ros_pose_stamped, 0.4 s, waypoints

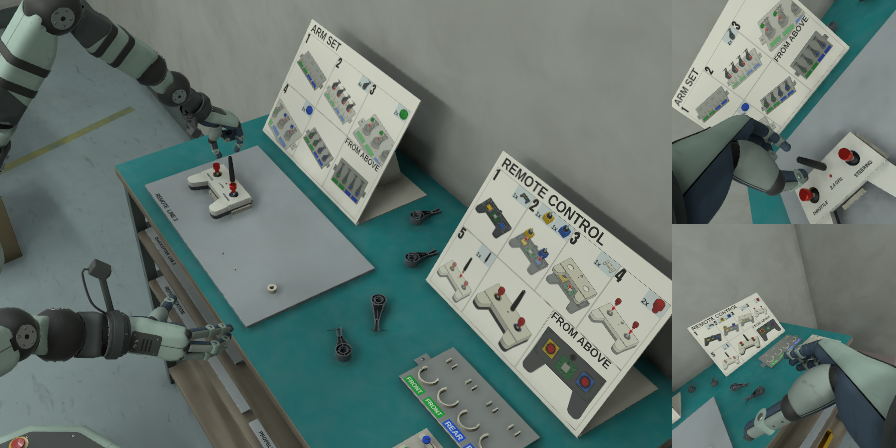R 510 -129 263, 41 82 -40, 86 -50 -13, 81, tips 13 -10 103, 18 89 104, 3 90 105, -11 90 102. L 470 473 121, -1 0 -100, -85 -53 1, 17, tips 13 -19 105, 13 -60 105, 5 -36 62, -8 -34 55. Base. Camera 715 -875 1099, -1 75 -66, 100 1 0
right_pose: {position: {x: 0.5103, y: -0.1285, z: 0.2633}, orientation: {x: -0.743, y: -0.386, z: -0.444, w: 0.319}}
right_gripper: {position: 0.0806}
right_thumb: {thumb_x: 0.0125, thumb_y: -0.0103, thumb_z: 0.1033}
right_index: {index_x: 0.0178, index_y: 0.0890, index_z: 0.1043}
right_middle: {middle_x: 0.0033, middle_y: 0.0896, middle_z: 0.1053}
right_ring: {ring_x: -0.0106, ring_y: 0.0899, ring_z: 0.1022}
left_pose: {position: {x: 0.4703, y: 0.4726, z: 0.1214}, orientation: {x: 0.875, y: -0.485, z: -0.003, w: 0.002}}
left_gripper: {position: 0.0171}
left_thumb: {thumb_x: 0.0130, thumb_y: -0.0185, thumb_z: 0.1046}
left_index: {index_x: 0.0129, index_y: -0.0604, index_z: 0.1054}
left_middle: {middle_x: 0.0052, middle_y: -0.0360, middle_z: 0.0622}
left_ring: {ring_x: -0.0082, ring_y: -0.0342, ring_z: 0.0552}
base: {forward: 0.0000, left: 0.0000, turn_left: 0.000}

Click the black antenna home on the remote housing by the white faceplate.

right_pose: {position: {x: 0.5106, y: -0.1282, z: 0.2633}, orientation: {x: -0.743, y: -0.386, z: -0.444, w: 0.319}}
left_pose: {position: {x: 0.4533, y: 0.4638, z: 0.1214}, orientation: {x: 0.875, y: -0.485, z: -0.004, w: 0.004}}
left_gripper: {position: 0.0174}
left_thumb: {thumb_x: 0.0132, thumb_y: -0.0192, thumb_z: 0.1046}
left_index: {index_x: 0.0128, index_y: -0.0594, index_z: 0.1054}
left_middle: {middle_x: 0.0052, middle_y: -0.0361, middle_z: 0.0624}
left_ring: {ring_x: -0.0082, ring_y: -0.0342, ring_z: 0.0553}
